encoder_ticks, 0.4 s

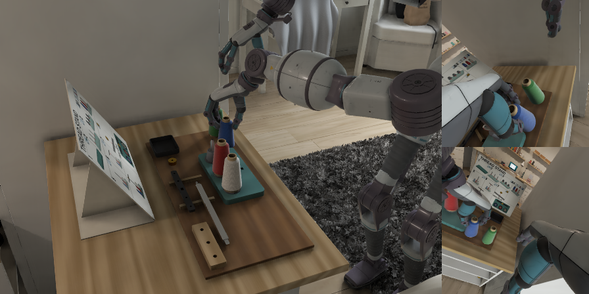R joints 38 110 -50 140 35 -50 92, 437 -483 204, 1 0 -100, 92 -39 1, 119, tips 21 -14 152, 30 130 154, 6 130 155. L joints 87 2 -92 86 47 -57 40, 614 -347 102, 0 0 -100, -61 79 0, 33, tips 22 -31 153, 34 -86 155, 9 -85 154. Torso joints 520. Camera 1340 646 807, -49 -68 -54, -81 58 0
2482,3294,1475,3637,2445,1485,3092,119,21,-14,152,30,130,154,6,130,155,3036,2071,1006,3032,2580,1404,2507,33,22,-31,153,34,-86,155,9,-85,154,520

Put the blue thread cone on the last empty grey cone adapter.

2482,3294,1475,3637,2444,1485,3093,119,21,-13,152,30,130,154,6,130,155,3042,2072,1012,3038,2585,1396,2507,18,22,-44,150,33,-78,153,9,-79,152,520
